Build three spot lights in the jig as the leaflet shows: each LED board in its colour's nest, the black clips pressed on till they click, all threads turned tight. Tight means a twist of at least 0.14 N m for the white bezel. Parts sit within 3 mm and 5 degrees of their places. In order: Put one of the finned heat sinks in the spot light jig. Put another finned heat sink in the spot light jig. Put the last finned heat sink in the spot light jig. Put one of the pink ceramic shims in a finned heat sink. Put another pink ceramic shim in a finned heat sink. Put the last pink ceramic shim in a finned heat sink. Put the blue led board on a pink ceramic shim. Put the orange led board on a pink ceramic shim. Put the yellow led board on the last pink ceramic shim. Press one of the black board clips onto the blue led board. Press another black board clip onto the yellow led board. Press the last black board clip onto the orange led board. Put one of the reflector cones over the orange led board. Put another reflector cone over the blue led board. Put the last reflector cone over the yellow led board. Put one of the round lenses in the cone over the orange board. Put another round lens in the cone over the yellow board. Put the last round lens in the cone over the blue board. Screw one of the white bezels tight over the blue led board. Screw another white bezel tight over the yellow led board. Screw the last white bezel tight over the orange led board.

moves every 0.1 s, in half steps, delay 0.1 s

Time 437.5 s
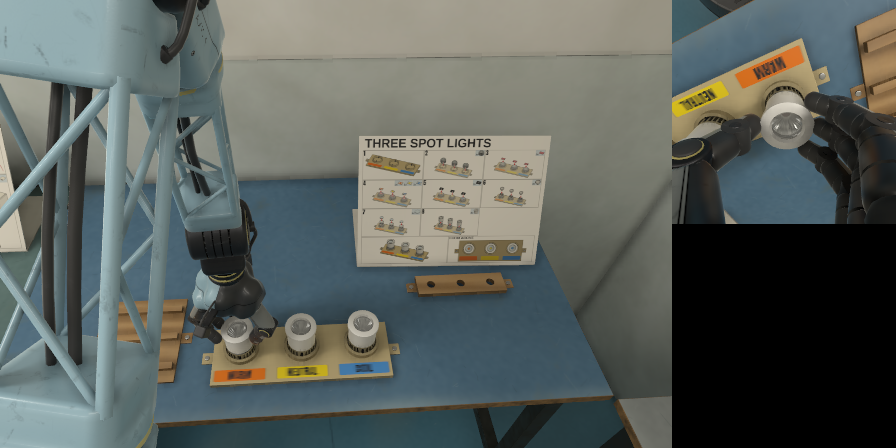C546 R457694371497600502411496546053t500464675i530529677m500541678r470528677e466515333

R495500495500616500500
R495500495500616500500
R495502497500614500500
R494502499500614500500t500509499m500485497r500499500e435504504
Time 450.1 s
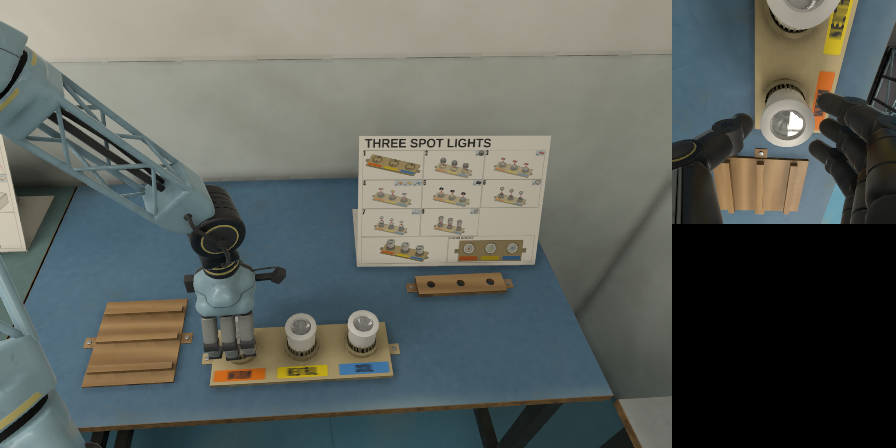C546 R456695372499600497511497401075t500453676i530545677m500551678r470544678e401530339

Rm500498500
Rm500497500
Rt500498500i500502500m500499500r500503500
R500492500t500494500i500506500m500503500r500506500
R500484500t500491500i500509500m500507500r500509500
R500476500t500489500i500511500m500511500r500511500
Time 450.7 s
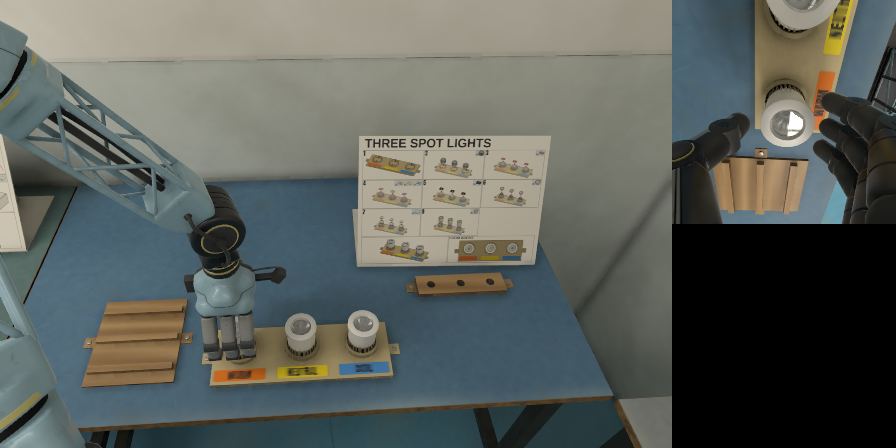C546 R456695372499600497511497401077t500449676i530548678m500550678r470548678e401530339

R500472500t500488500i500512500m500512500r500512500
R500458500t500489500i500511500m500511500r500511500
R500442500t500492500m500506500
R500418500502498500500
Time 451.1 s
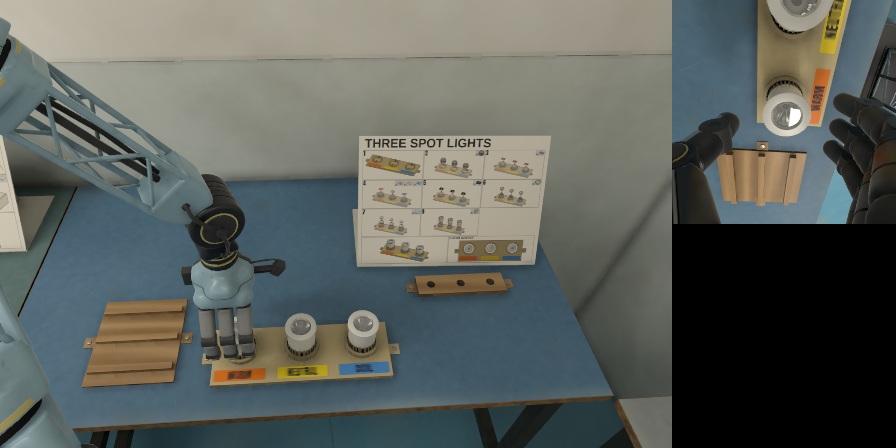C546 R456688372499600497511497401103t500437676i530562679m500563678r470562679e401526333

R500402498e496450408
R500402498502500499500e496456408
R500414498e498464419
R500436500500500498500e500474440
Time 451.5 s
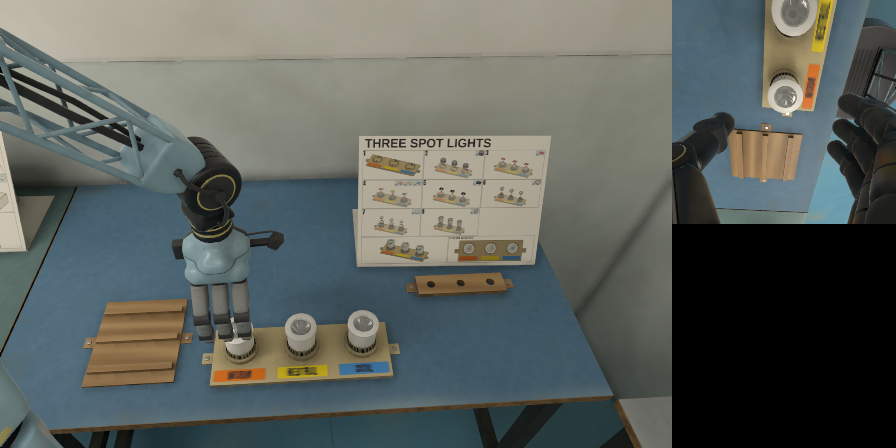C546 R456670372499600499512499401109t500433676i530565679m500566678r470565679e401516316

R502456500e500484461
R500474500500500500500e500492477
R500486500
hold
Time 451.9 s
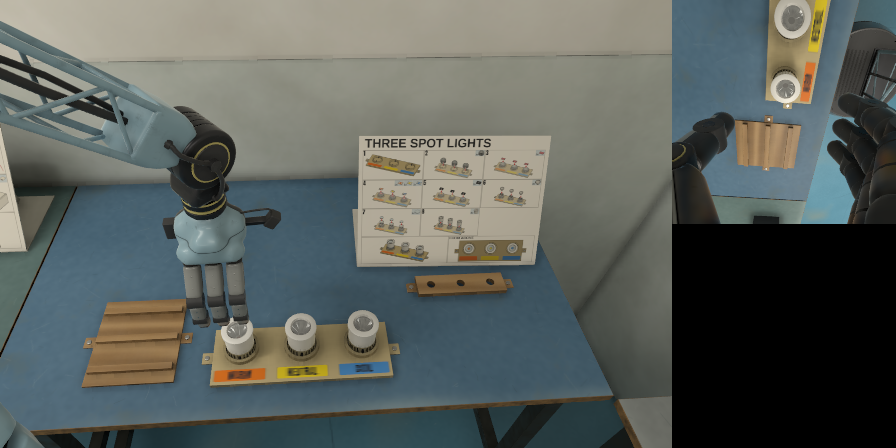C546 R456659372500600500512500401109t500433676i530565679m500566678r470565679e402512306

hold
hold
hold
hold
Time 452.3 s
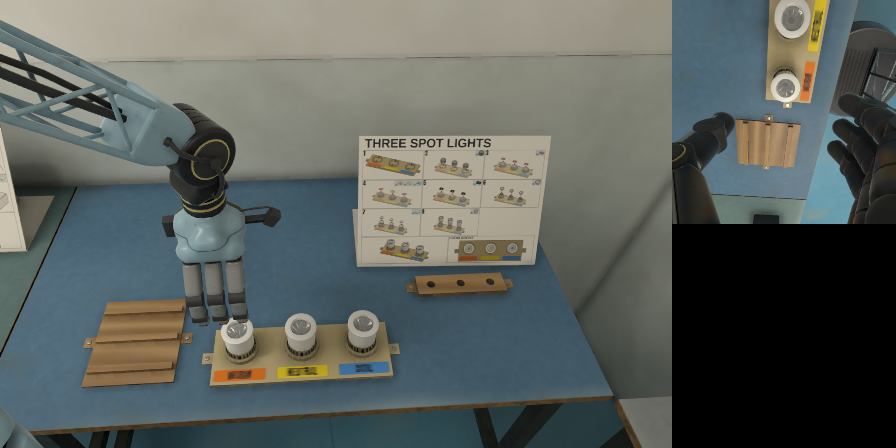C546 R456659372500600500512500401109t500433676i530565679m500566678r470565679e401512306

hold
hold
hold
hold
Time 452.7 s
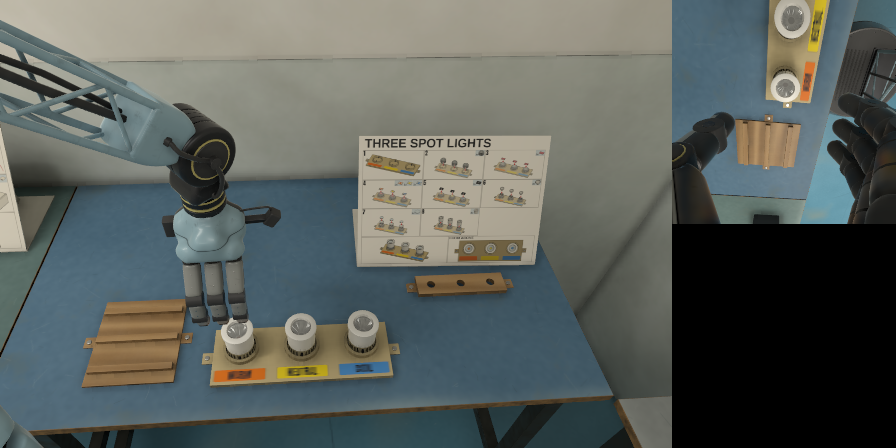C546 R456659372500600500512500401109t500433676i530565679m500566678r470565679e401512306

hold
hold
hold
hold
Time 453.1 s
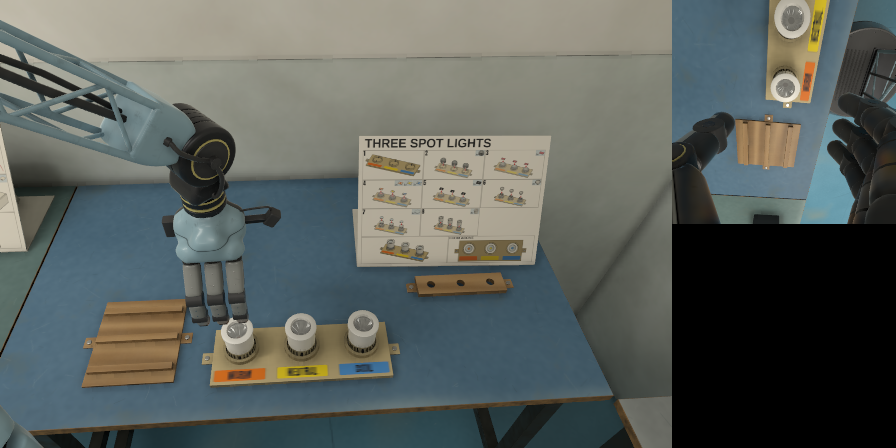C546 R456659372500600500512500401109t500433676i530565679m500566678r470565679e401512306

done
